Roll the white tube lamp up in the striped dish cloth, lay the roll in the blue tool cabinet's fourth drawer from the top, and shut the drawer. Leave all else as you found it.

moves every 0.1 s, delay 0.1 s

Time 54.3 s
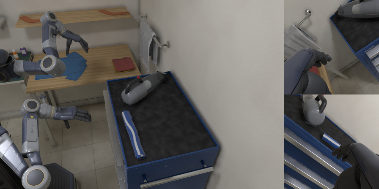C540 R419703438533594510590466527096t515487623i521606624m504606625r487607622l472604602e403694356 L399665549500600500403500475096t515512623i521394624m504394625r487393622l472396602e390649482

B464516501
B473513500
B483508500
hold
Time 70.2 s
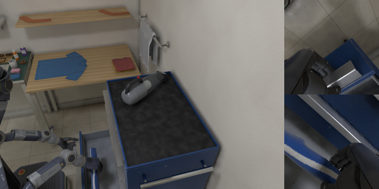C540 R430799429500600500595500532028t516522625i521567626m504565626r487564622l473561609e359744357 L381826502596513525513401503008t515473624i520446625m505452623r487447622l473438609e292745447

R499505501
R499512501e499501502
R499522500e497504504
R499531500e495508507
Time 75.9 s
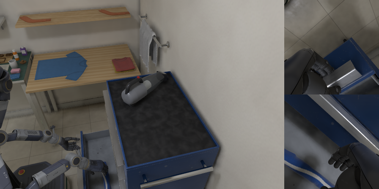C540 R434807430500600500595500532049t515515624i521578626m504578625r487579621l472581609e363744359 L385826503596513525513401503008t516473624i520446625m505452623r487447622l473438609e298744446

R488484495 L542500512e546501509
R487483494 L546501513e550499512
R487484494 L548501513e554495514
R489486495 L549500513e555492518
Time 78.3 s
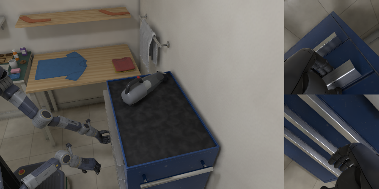C540 R425795426500600500595500532049t515515624i521578626m504579625r487579621l472581609e356741351 L444827518596515525514401504015t516477624i520443625m505449623r487443622l472434609e352738477

Lt499511501m499483502l500493500
Lt499510501m499489501r500493499
Li500499500
hold
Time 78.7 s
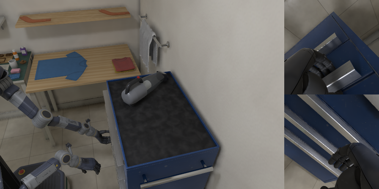C540 R425795426500600500595500532049t515515624i521578626m504579625r487579621l472581609e356741351 L444827518596515525514401504041t515484624i521427625m504429625r488430621l472424609e352738477

hold
L497499499
L493499498
L484500496t500498500
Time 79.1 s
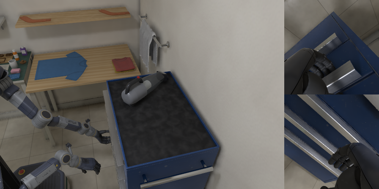C540 R425795426500600500595500532049t515515624i521578626m504578625r487579621l472581609e356741351 L443827518596515525514401504047t515489624i521427625m504427625r488426621l472424609e351739476

L477499494t500492500
L471497493t500490500e481504474
L468496492e478503473
L466494492e475503473
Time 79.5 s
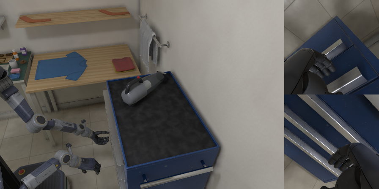C540 R425795426500600500595500532049t515515624i521578626m504578625r487579621l472581609e356741351 L434826516596515525515401504041t515483625i521427625m504427625r488426621l472424609e345740467

L466493492e474503475
L474494494e480502482
L484496497e487501490
L492498499e494501496
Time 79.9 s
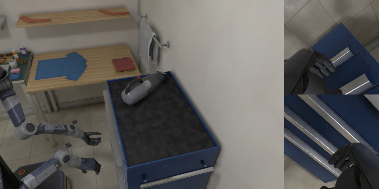C540 R425795426500600500595500532049t515515624i521578626m504578625r487579621l472581609e356741351 L420824512596515525515401504038t515480625i521427625m504427625r488426621l472424609e334741456

Le499500499
hold
L500500500
hold
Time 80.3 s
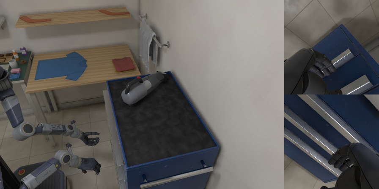C540 R425795426500600500595500532049t515515624i521578626m504578625r487579621l472581609e356742351 L418824512596515525515401504038t515480625i521427625m504427625r488426621l472424609e333741454

hold
hold
hold
hold
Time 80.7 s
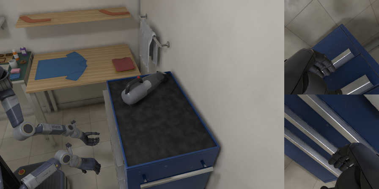C540 R425795426500600500595500532049t515515624i521578626m504578625r487579621l472581609e356741351 L419824512596515525515401504038t515480625i521427625m504427625r488426621l472424609e333741455

hold
hold
hold
hold
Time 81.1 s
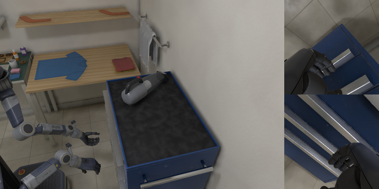C540 R425795426500600500595500532049t515515624i521578626m504579625r487579621l472581609e356741351 L419824512596515525515401504038t515480625i521427625m504427625r488426621l472424609e333741455

done
